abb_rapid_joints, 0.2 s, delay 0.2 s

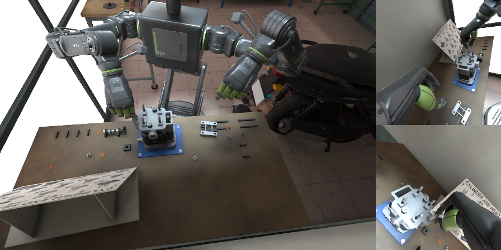R joints 99 25 -72 95 78 -81 35, 511 -11 1016, 1 -1 -100, 82 58 0, 0, tips 12 41 124, 16 53 125, 6 45 70, -10 42 62, -21 40 56. L joints 96 71 -52 109 105 -91 29, 404 272 1090, -8 -24 -97, -94 34 -1, 17, tips 15 -24 125, 15 -69 125, 6 -43 75, -10 -40 66, -21 -39 60. Torso joints 297. Base. Camera 822 247 1498, -54 -10 -83, -24 97 3
T_ROB_R: MoveAbsJ [98.6,25.3,-72.0,95.2,77.6,-80.7,35.3], vmax, fine, tool0;
T_ROB_R: g_MoveTo 0.0;
T_ROB_R: Set_thumb [12.2,41.0,123.8];
T_ROB_R: Set_index [16.4,52.8,125.3];
T_ROB_R: Set_middle [6.5,45.0,69.6];
T_ROB_R: Set_ring [-9.7,42.0,61.6];
T_ROB_R: Set_little [-21.1,40.3,56.2];
T_ROB_L: MoveAbsJ [96.2,70.7,-51.8,108.8,104.8,-90.5,29.3], vmax, fine, tool0;
T_ROB_L: g_MoveTo 17.1;
T_ROB_L: Set_thumb [14.8,-24.2,124.8];
T_ROB_L: Set_index [15.0,-69.3,125.0];
T_ROB_L: Set_middle [6.2,-43.4,74.6];
T_ROB_L: Set_ring [-9.9,-40.4,66.0];
T_ROB_L: Set_little [-21.3,-38.9,59.5];
Set_torso [297.4];
Set_base [0.0,0.0,0.0];

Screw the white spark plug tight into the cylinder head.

T_ROB_R: MoveAbsJ [98.6,25.0,-71.9,95.2,77.8,-80.6,35.5], vmax, fine, tool0;
T_ROB_R: g_MoveTo 6.1;
T_ROB_R: Set_thumb [10.0,32.9,124.7];
T_ROB_R: Set_index [21.0,59.5,125.1];
T_ROB_R: Set_middle [6.5,44.9,68.7];
T_ROB_R: Set_little [-21.4,40.4,55.4];
T_ROB_L: MoveAbsJ [96.2,70.6,-51.9,108.7,104.7,-90.5,29.3], vmax, fine, tool0;
T_ROB_L: g_MoveTo 17.2;
T_ROB_L: Set_thumb [14.4,-24.7,124.0];
T_ROB_L: Set_index [14.8,-69.5,125.0];
T_ROB_L: Set_middle [6.1,-43.4,74.7];
T_ROB_L: Set_ring [-10.0,-40.4,65.9];
T_ROB_L: Set_little [-21.5,-39.3,59.3];
Set_base [-0.1,0.0,0.0];
